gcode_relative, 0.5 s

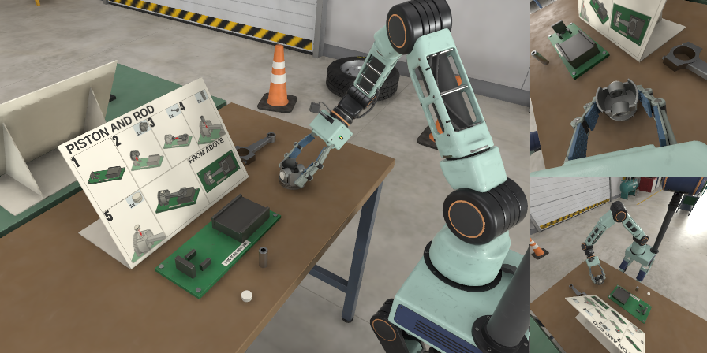R 506 -75 35, 29 66 -69, 92 -40 1, 75. Base. Camera -30 717 728, 50 -62 -60, -78 -63 1

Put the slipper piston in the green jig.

G91 G1 X-2.2 Y29.6 Z49.9 A-6.7 B2.5 C16.5 S65.0
